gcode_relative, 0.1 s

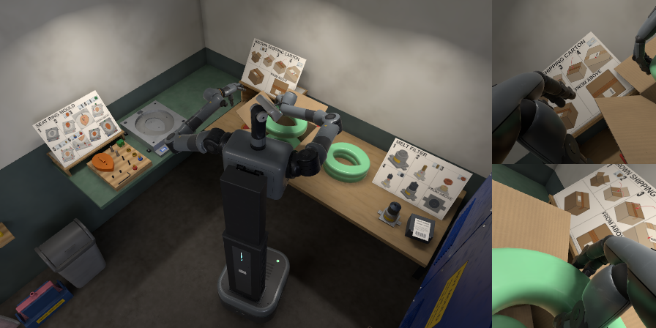R 684 115 276, 13 8 -99, 82 55 16, 59, tips 17 10 124, 27 85 125, 6 86 124, -16 81 121. L 608 363 347, 49 -18 -85, -80 29 -52, 96, tips 17 13 122, 29 -106 123, 6 -107 125, -18 -107 121. Base. Camera -936 -394 1694, 60 28 -75, 40 -92 -2

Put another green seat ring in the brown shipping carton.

T1 G91 G1 X0.4 Y0.1 Z-12.8 A0.1 B-0.2 C-0.5 S43.9
